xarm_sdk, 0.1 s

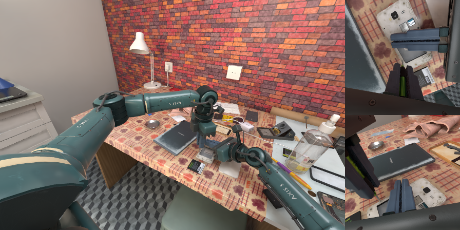R 579 196 39, 31 88 -35, 94 -33 0, 1. L 531 213 60, 1 0 -100, -61 -79 0, 11. Base. Head 35 30. Camera 102 51 455, 71 49 -51, 57 -82 0
right.set_servo_cartesian([579.4, 196.0, 38.6, 179.7, -69.7, 70.8])
right.set_gripper_position(11)
left.set_servo_cartesian([531.2, 212.5, 59.7, -179.9, -0.5, -37.9])
left.set_gripper_position(82)
base.move(0.0, 0.0, 0.0)
head.move(35.0, 30.5)

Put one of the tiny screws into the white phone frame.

right.set_servo_cartesian([582.3, 204.2, 31.6, 180.0, -69.5, 70.5])
right.set_gripper_position(0)
left.set_servo_cartesian([531.2, 212.7, 54.1, -180.0, -0.4, -38.0])
left.set_gripper_position(3)
base.move(-0.1, 0.1, 0.0)
